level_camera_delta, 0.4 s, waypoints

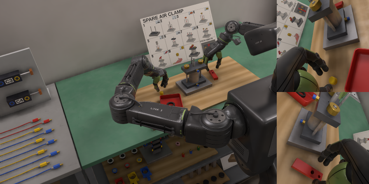R 282 852 1198, 2 100 -5, -99 1 -14, 36, tips 15 21 125, 24 72 126, 6 72 126, -10 40 67, -22 39 59. L 4 851 1072, -1 100 -1, -67 -1 -75, 26, tips 15 -26 124, 24 -68 125, 6 -68 125, -10 -40 66, -21 -40 59. Base. Camera 910, -8 63 77, 99 12 0

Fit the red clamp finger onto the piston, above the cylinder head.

R501530499500500500499t500500500i500500500m500500500r500500500l500500500 L501530498500500500502t500501500i500499500m500500500r500500500l500500500 B500500500
